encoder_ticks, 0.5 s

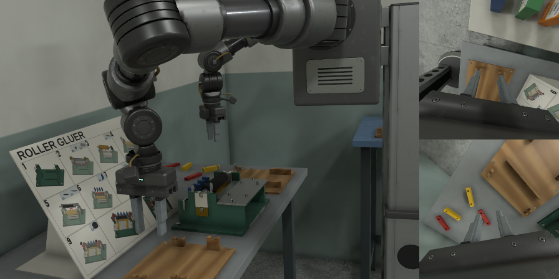R joints 94 52 -123 86 -60 3 74, 521 -469 151, 2 -2 -100, -77 63 -3, 32. L joints 94 61 -121 121 -66 -12 52, 390 399 162, 0 0 -100, 100 -9 0, 38. Torso joints 861. Base. Camera -8 1212 527, 30 -93 -21, -95 -29 -7
3118,2641,650,3028,1364,2082,2888,32,3122,2740,675,3424,1300,1915,2641,38,861,0,0,2048

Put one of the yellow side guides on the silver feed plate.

2995,2567,644,2710,1434,2214,2774,32,3122,2740,675,3424,1299,1915,2641,38,861,0,0,2048
